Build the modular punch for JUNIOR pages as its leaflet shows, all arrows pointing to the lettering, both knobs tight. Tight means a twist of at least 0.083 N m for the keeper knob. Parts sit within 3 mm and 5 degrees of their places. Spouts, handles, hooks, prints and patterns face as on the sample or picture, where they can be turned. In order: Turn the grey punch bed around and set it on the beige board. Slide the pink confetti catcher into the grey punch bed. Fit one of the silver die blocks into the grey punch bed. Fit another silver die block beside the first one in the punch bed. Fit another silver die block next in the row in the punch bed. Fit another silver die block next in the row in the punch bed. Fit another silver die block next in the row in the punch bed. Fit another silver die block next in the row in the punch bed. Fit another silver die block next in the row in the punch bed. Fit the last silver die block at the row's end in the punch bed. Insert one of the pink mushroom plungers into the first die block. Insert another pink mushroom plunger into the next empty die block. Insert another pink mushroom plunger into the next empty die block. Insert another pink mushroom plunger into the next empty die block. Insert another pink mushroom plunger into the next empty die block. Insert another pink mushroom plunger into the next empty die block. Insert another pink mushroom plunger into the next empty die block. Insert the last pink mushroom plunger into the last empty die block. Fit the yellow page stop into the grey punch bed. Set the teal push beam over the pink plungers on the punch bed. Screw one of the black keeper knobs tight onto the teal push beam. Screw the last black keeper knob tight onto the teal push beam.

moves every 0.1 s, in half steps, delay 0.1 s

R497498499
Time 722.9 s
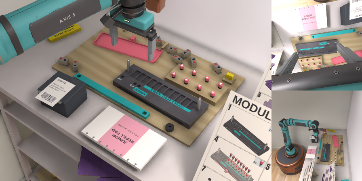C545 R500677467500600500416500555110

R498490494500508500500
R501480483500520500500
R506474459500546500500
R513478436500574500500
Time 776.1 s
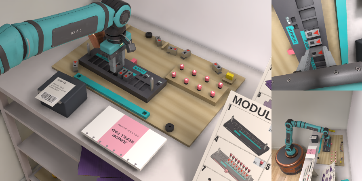C545 R486734513500600500437500422034

R499512498
R499508498
R499504498
R499502498
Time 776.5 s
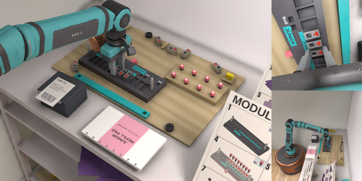C545 R486737513500600500437500422034

hold
hold
R499500498500500500512
hold
hold
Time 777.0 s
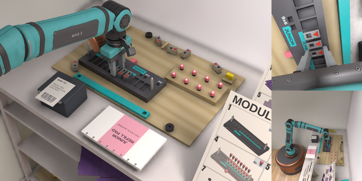C545 R486738513500600500437500422045

hold
R499492498
R499486498
R499476498
R497464500
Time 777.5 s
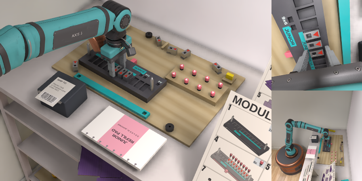C545 R486737513500600500437500422046

R502458506500496500500
R510460515500492500500
R526472533500482500503
R547484557500470500500
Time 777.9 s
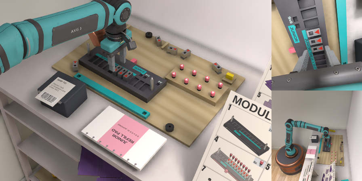C545 R486731514500600500439500421046

R565494581500456500500
R580500600500446500500
R589500610500440500500
R594498616500438500500
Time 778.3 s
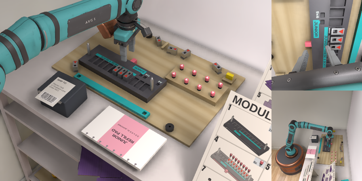C545 R497729527500600500459500409049

R592498615500438500500
R590498612501440498500
R582504602502446498500
R567512583502454498500
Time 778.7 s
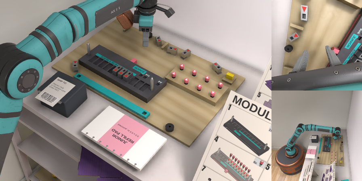C545 R514729548499600500496500400049

R547518558500466500500
R526520533500480500500
R512516514
R503510505
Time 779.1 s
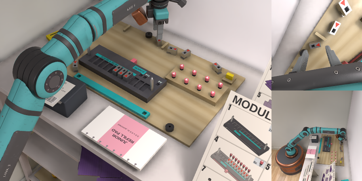C545 R524733560499600500519500402049

hold
hold
hold
R498502500500498498500
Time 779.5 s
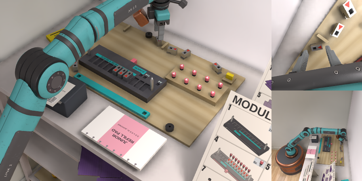C545 R524734561499600500520500402049

R498510500
R496520497
R498526498
R498526498
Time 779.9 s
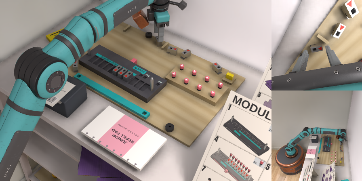C545 R524736561500600500521500402049

R498524500
R498518500
R498512500
hold
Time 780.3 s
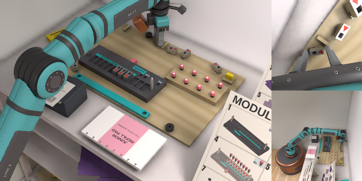C545 R524741561500600500521500402049

R498500498500500500479
hold
hold
hold
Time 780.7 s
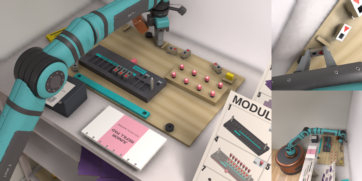C545 R525742561500600500521500402034

hold
R498496500500500500492
R498492500
R498484500
R497472497
R488448489502506500500
R476426478502512500500
